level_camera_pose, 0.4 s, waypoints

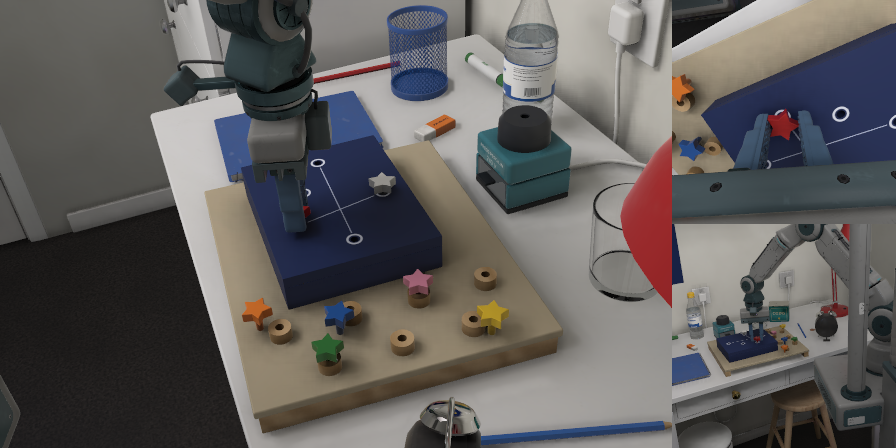R -86 460 622, 0 100 1, 2 -1 100, 26. Camera 554, -6 61 79, 100 10 0
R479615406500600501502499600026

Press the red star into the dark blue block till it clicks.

R479620406500600500502500600000
